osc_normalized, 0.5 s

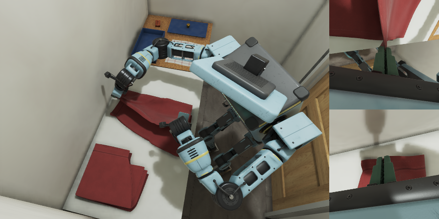R 640 -388 110, 36 -30 -88, -60 -80 3, 3. L 377 -52 146, -34 -41 -84, -54 -65 54, 2. Base. Camera 660 348 1059, -22 -48 -85, -91 41 0

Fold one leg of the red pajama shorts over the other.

[0.141, 0.184, -0.155, -0.279, 0.230, -0.032, 0.98, 0.182, 0.221, -0.253, -0.054, 0.040, -0.031, 1.00, 0.000, 0.000, 0.000]
